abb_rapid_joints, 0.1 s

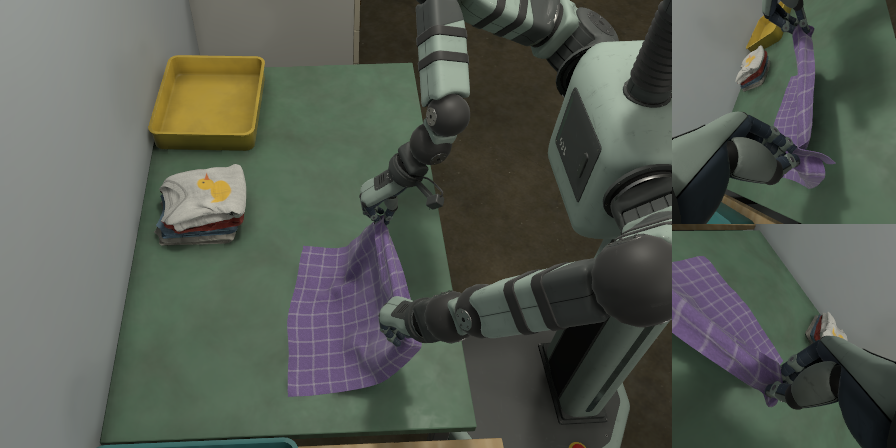R joints 119 7 60 119 64 15 20, 432 -31 943, -12 0 -99, 99 -3 -12, 0, tips 12 32 105, 18 42 105, 4 41 106, -10 38 102. L joints 145 37 4 126 1 -5 -68, 413 209 946, -12 0 -99, -69 72 8, 0, tips 14 -38 103, 19 -47 106, 4 -44 104, -10 -39 102. Torso joints 757. Base. Camera 551 741 1920, -3 -62 -79, -100 5 -1
T_ROB_R: MoveAbsJ [119.0,7.2,59.9,119.3,64.2,15.1,20.3], vmax, fine, tool0;
T_ROB_R: g_MoveTo 0.0;
T_ROB_R: Set_thumb [12.3,31.5,104.9];
T_ROB_R: Set_index [18.2,41.6,105.3];
T_ROB_R: Set_middle [4.1,40.8,105.9];
T_ROB_R: Set_ring [-10.5,38.3,102.0];
T_ROB_L: MoveAbsJ [144.8,37.4,3.8,126.4,0.8,-4.8,-67.5], vmax, fine, tool0;
T_ROB_L: g_MoveTo 0.0;
T_ROB_L: Set_thumb [14.0,-37.7,102.5];
T_ROB_L: Set_index [18.9,-47.2,105.9];
T_ROB_L: Set_middle [4.0,-43.7,104.5];
T_ROB_L: Set_ring [-10.2,-39.4,102.2];
Set_torso [757.3];
Set_base [0.0,0.0,0.0];

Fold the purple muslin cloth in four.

T_ROB_R: MoveAbsJ [117.1,5.7,59.0,121.6,64.3,17.5,23.3], vmax, fine, tool0;
T_ROB_R: Set_thumb [17.4,64.7,87.3];
T_ROB_R: Set_index [15.1,21.1,94.2];
T_ROB_R: Set_middle [4.1,30.5,99.9];
T_ROB_R: Set_ring [-10.5,38.2,102.0];
T_ROB_L: MoveAbsJ [143.0,39.0,2.3,129.0,0.5,-1.6,-70.0], vmax, fine, tool0;
T_ROB_L: Set_thumb [17.0,-62.1,87.9];
T_ROB_L: Set_index [15.8,-26.2,95.8];
T_ROB_L: Set_middle [4.0,-35.7,100.5];
T_ROB_L: Set_ring [-10.2,-39.3,102.2];
